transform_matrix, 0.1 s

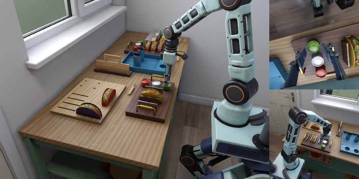R 354 -235 89, 0 0 -100, 1 100 0, 58. Base. Camera 256 840 707, 22 -81 -54, -96 -27 2
matrix: -1.000 0.013 0.000 0.354 0.013 1.000 0.001 -0.235 0.000 0.001 -1.000 0.089; gripper: 0.058
base: 0.000 0.000 0.000

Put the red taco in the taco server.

matrix: -1.000 0.021 0.001 0.379 0.021 1.000 0.001 -0.218 -0.001 0.001 -1.000 0.121
